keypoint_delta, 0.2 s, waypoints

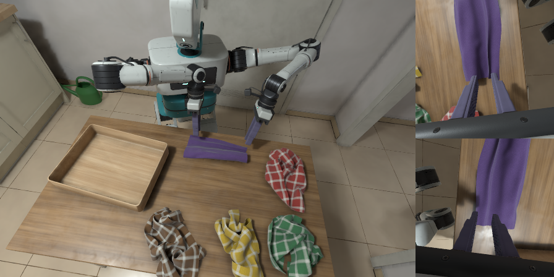R -6 737 587, 4 96 -29, -15 -28 -95, 29. L 220 729 539, -24 91 -35, 11 38 92, 27. Base. Camera 800, 5 80 59, 100 -6 0

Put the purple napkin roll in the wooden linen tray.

R512493484497502515496503503 L515487483492503520491504509 B500500500
